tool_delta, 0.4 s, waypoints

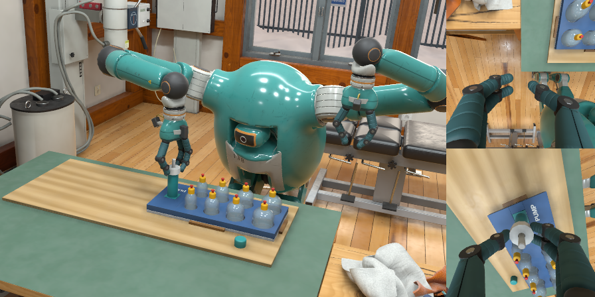R -105 570 1295, 0 100 0, 62 0 78, 29, tips 0 -24 145, 12 23 146, -12 23 146. L 372 447 1261, 0 100 0, -92 0 39, 24, tips 0 21 145, 12 -20 146, -12 -20 146. Base. Camera 690, 2 36 93, 100 -6 0

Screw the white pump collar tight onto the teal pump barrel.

R501501499500500594485t500521492i500482494m500484495 L500500500500500500499t500500500i500500500m500499500 B500500500
